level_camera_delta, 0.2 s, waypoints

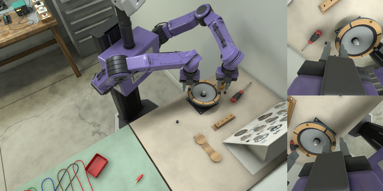R 150 860 668, 0 100 -1, -99 0 14, 30. L 328 860 665, 0 100 0, -99 0 16, 30. Base. Camera 1000, -8 80 59, 99 10 0

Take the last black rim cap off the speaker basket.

R512512522501511499500 L490512488500509500500 B500500500
